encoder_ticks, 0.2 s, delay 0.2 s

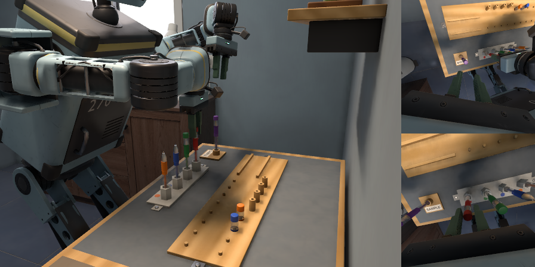R joints 114 -2 -88 104 -94 93 -74, 344 94 129, 0 0 -100, 0 -100 0, 26. L joints 150 73 -97 129 119 -89 35, 360 272 283, 0 -25 -97, -39 -89 23, 26. Torso joints 387. Base. Camera 742 -757 414, -39 87 -30, 92 40 -2
3343,2025,1043,3227,980,3103,1203,26,3752,2880,940,3519,3403,1032,2449,26,387,0,0,2048

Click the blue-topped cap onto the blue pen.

3364,2025,1068,3227,1006,3122,1203,26,3752,2880,940,3519,3403,1032,2450,26,387,0,0,2048
